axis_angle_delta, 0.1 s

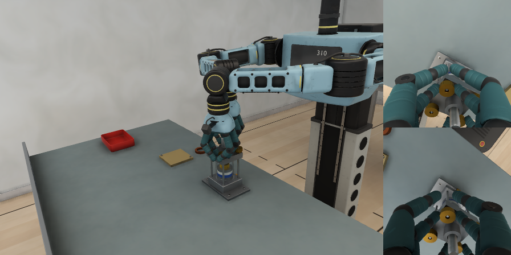R 477 -43 144, 0 0 -100, -55 84 0, 15, tips 19 -16 131, 19 15 131, -19 19 132, -19 -18 132. L 570 35 143, 0 0 -100, 46 -89 0, 1, tips 19 11 128, 19 -6 127, -19 -18 131, -19 17 130. Base. Camera 1025 622 530, -49 -79 -37, -83 55 -6

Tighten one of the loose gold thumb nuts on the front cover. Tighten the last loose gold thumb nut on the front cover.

right position: -0.2 1.0 -0.1; rotation: 0.00 0.00 -1.00 34.2; gripper: 1.7; thumb: 0.0 -0.3 0.0; index: 0.0 0.3 0.0; middle: 0.0 -0.4 -0.2; ring: 0.0 0.2 -0.1
left position: 0.2 -1.1 0.0; rotation: 0.00 0.00 -1.00 36.5; thumb: 0.0 0.0 0.0; index: 0.0 0.0 0.0; middle: 0.0 1.3 -0.5; ring: 0.0 -1.1 -0.4
